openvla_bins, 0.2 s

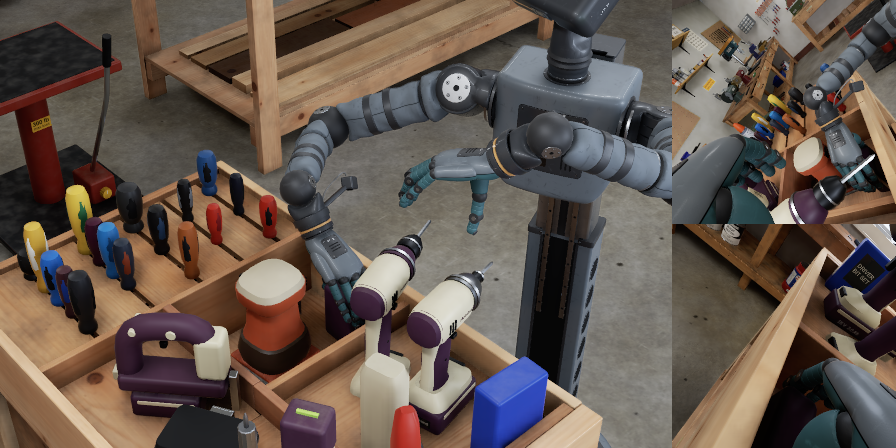R 20 135 1886, 3 81 59, 65 43 -63, 96, tips 16 -10 123, 21 102 126, 4 104 125, -13 102 122, -28 100 105. L 159 -21 1598, -25 79 56, 85 46 -26, 88, tips 15 5 124, 21 -98 126, 4 -98 126, -13 -99 122, -27 -97 106. Camera 2169, -2 -81 -59

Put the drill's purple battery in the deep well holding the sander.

127 128 129 128 128 128 255 128 128 128 128 130 127 128 128 128 128 130 128 128 130 126 131 125 129 128 128 128 235 128 128 128 128 128 128 128 128 128 128 128 128 128 128 128
